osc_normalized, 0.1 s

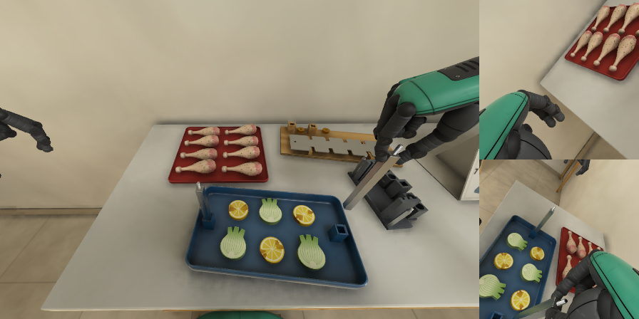R 354 -226 249, 0 0 -100, 25 97 0, 3, tips 15 33 124, 16 56 125, 7 45 63, -10 43 56, -22 42 51. L 392 408 205, 1 0 -100, -94 34 -1, 64, tips 15 -7 124, 24 -86 126, 6 -86 126, -10 -40 66, -21 -39 59. Base. Head 0 34. Camera 167 0 426, 71 0 -71, 0 -100 0

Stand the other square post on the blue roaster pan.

[-0.044, 0.016, -0.044, -0.003, 0.005, 0.068, 1.00, 0.000, 0.000, 0.000, 0.000, 0.000, 0.000, 0.000, 0.000, 0.000, 0.000, 0.000, 0.000, 0.000, 0.000, 0.000, 0.000, 0.000, 0.000, 0.000, 0.000, 0.000, -0.34, 0.000, 0.000, 0.000, 0.000, 0.000, 0.000, 0.000, 0.000, 0.000, 0.000, 0.000, 0.000, 0.000, 0.000, 0.000, 0.000, 0.000, 0.000, 0.000, 0.000]
